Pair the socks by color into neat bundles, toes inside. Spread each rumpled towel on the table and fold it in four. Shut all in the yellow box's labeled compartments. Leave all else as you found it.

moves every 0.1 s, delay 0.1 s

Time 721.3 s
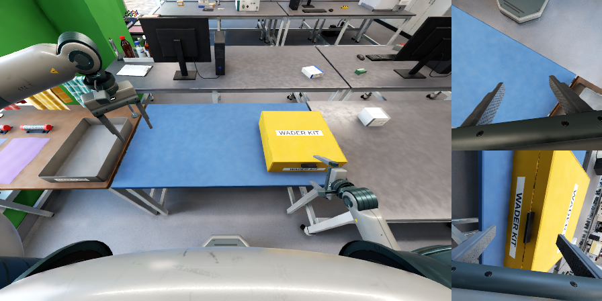C555 R608670338500567574500426567128e621636205 L413610342500600500421500438117e347555290 E500554

R510460491480499500500
R509454495479500500500
R508452500480500500500
R506451504482500500500
R505454507484500500500
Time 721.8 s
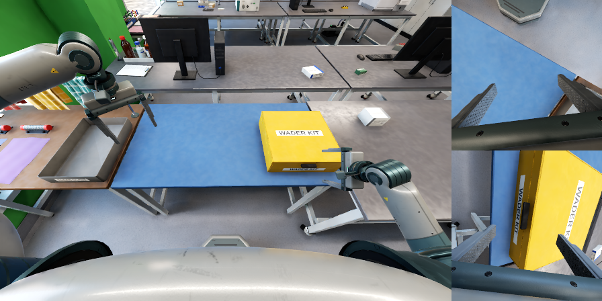C555 R612653335499585552500448585128e641621227 L413610342500600500421500438128e347555290 E500554

R504457508486500500500e524466559
R503466507489500500500e516475546
hold
R500491500
hold
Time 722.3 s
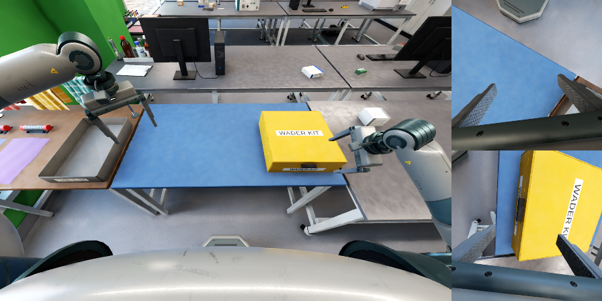C555 R613639338500593538500462593128e648611243 L413610342500600500421500438128e347555290 E500554

hold
hold
hold
hold
R500500500 L499500499
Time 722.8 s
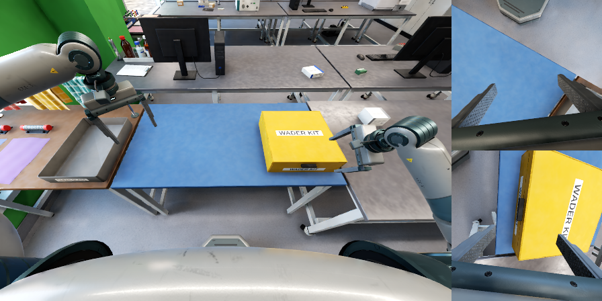C555 R613639338499593537500463593128e648611243 L413610342500600500421500438128e347555290 E500554

R500500500 L498500498
hold
R499499500
hold
hold
hold
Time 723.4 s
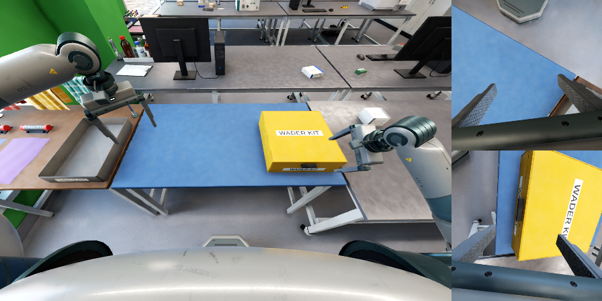C555 R613639339499593538500462593128e648611244 L413610342500600500421500438128e347555290 E500554

hold
hold
hold
hold
hold
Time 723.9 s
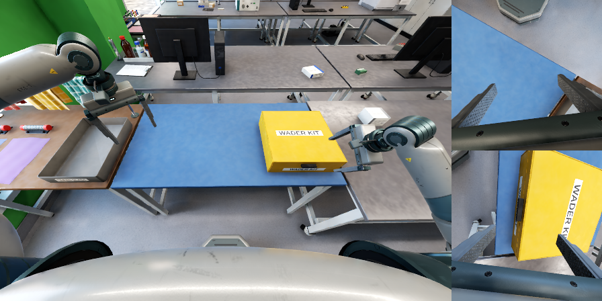C555 R613639339499593538500462593128e648611244 L413610341500600500421500438128e347555290 E500554

hold
hold
hold
hold
hold
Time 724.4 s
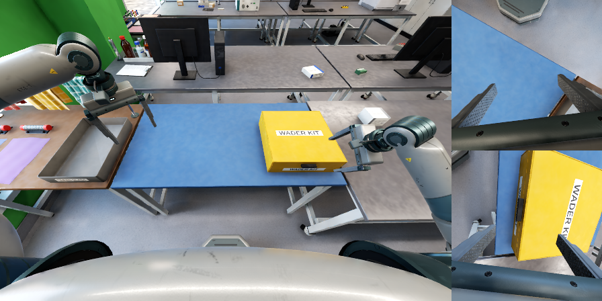C555 R613639339499593538500462593128e648611244 L413610342500600500421500438128e347555290 E500554

done
